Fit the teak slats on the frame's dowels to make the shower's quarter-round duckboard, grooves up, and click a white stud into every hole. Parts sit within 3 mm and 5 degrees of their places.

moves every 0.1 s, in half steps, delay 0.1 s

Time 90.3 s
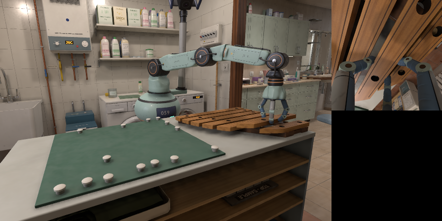C512 R617559459499600500544501410053t500463647i527519646m472519647e555485519

hold
hold
hold
R496510499500500502500
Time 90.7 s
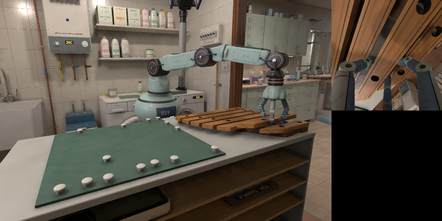C512 R617559459499600500544501410053t500463647i527519646m472519647e555486519

R492520499
R494520499502500502500
R498514500
R500514500
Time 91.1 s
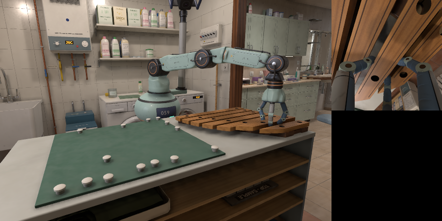C512 R616563459498600501544502410053t500463647i527519646m472519647e555490518

R500512500
hold
Rt500504499i503498501m498498500
Rt500507498i505496501m497496500
R500502500t500510497i507494501m496494500
Rt500515496i508491501m496492500
